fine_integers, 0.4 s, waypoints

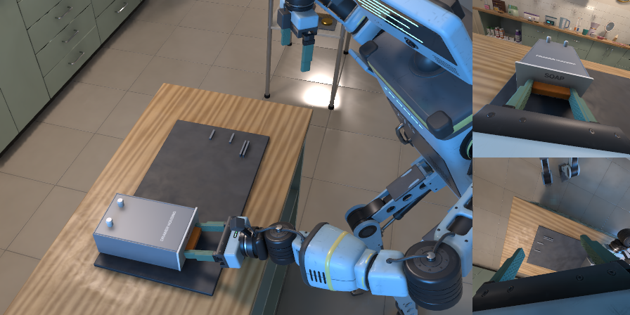R 406 -148 335, 0 0 -100, 0 100 0, 110. L 734 93 47, 81 -52 -27, -55 -84 -1, 69. Base. Camera 849 778 981, -22 -68 -70, -95 31 -1
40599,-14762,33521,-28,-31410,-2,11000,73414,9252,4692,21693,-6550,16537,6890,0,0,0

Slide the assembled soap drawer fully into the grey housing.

40604,-14759,33521,-26,-31409,-5,11000,73539,9178,4693,21699,-6561,16560,9190,-1,-3,-1
